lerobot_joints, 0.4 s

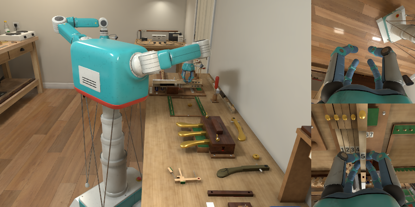R joints 94 40 -90 76 -77 78 54, 535 -154 938, -2 0 -100, -100 3 2, 16, tips 0 -15 121, 14 0 121, 0 15 121, -15 0 121. L joints 85 114 -71 127 -68 90 -41, 301 442 1069, 1 0 -100, 29 -96 0, 35, tips 0 25 123, 25 0 123, 0 -24 123, -24 0 123. Torso joints 435. Base. Camera -756 -1050 1460, 67 62 -41, 68 -73 2
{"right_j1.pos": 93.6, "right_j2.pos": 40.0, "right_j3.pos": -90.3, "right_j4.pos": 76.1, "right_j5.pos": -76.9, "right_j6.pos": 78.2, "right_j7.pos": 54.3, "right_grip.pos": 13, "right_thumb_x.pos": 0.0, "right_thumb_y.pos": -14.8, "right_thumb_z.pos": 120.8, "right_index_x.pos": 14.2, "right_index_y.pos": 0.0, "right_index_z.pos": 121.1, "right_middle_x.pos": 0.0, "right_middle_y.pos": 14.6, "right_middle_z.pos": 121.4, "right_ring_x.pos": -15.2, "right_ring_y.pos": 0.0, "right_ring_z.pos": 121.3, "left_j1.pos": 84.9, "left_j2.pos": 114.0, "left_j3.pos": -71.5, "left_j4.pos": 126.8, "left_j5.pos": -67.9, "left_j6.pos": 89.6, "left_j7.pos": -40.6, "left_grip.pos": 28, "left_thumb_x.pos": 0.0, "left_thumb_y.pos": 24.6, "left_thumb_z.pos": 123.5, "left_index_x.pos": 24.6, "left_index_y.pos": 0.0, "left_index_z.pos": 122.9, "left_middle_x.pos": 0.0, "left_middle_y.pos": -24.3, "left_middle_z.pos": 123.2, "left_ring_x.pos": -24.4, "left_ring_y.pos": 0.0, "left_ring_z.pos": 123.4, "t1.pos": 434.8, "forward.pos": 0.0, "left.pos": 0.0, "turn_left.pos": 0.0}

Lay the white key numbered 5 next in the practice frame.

{"right_j1.pos": 94.2, "right_j2.pos": 39.6, "right_j3.pos": -92.1, "right_j4.pos": 79.0, "right_j5.pos": -80.4, "right_j6.pos": 76.7, "right_j7.pos": 58.1, "right_grip.pos": 1, "right_thumb_x.pos": 0.0, "right_thumb_y.pos": 3.0, "right_thumb_z.pos": 109.0, "right_index_x.pos": -12.7, "right_index_y.pos": 0.0, "right_index_z.pos": 102.5, "right_middle_x.pos": -1.0, "right_middle_y.pos": -13.4, "right_middle_z.pos": 100.4, "right_ring_x.pos": 13.7, "right_ring_y.pos": -1.0, "right_ring_z.pos": 100.3, "left_j1.pos": 84.9, "left_j2.pos": 114.0, "left_j3.pos": -71.5, "left_j4.pos": 126.9, "left_j5.pos": -67.9, "left_j6.pos": 89.6, "left_j7.pos": -40.6, "left_grip.pos": 28, "left_thumb_x.pos": 0.0, "left_thumb_y.pos": 24.6, "left_thumb_z.pos": 123.5, "left_index_x.pos": 25.2, "left_index_y.pos": 0.0, "left_index_z.pos": 123.0, "left_middle_x.pos": 0.0, "left_middle_y.pos": -23.9, "left_middle_z.pos": 123.3, "left_ring_x.pos": -24.0, "left_ring_y.pos": 0.0, "left_ring_z.pos": 123.2, "t1.pos": 434.8, "forward.pos": 0.0, "left.pos": 0.0, "turn_left.pos": 0.0}
